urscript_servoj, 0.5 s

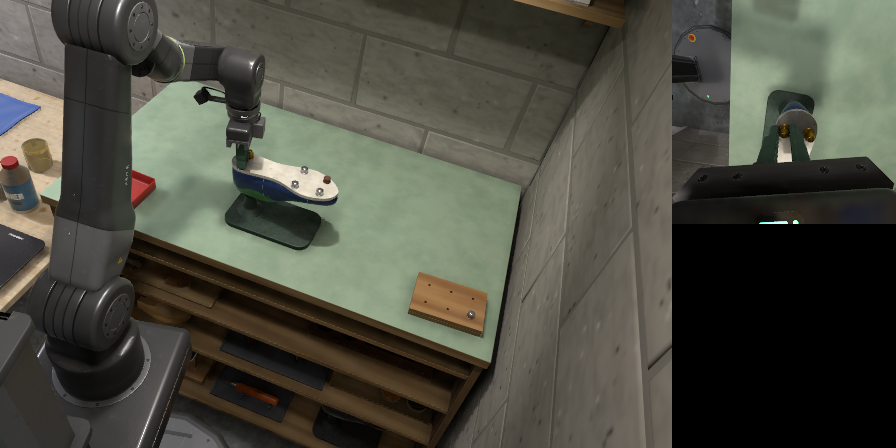R joints 9 31 86 0 63 79, 523 -141 175, 0 0 -100, 100 4 0, 15. Torso joints 455. Base. Camera -413 -366 962, 71 0 -71, 12 -98 13
servoj([0.1611, 0.5487, 1.4982, 0.0002, 1.0963, 1.3737])
rq_move(220)
set_torso([0.455])
set_base([0.000, 0.000, 0.0000])

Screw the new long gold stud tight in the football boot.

servoj([0.1622, 0.5494, 1.4988, 0.0030, 1.0938, 2.4566])
rq_move(255)
set_base([0.000, 0.000, -0.0001])
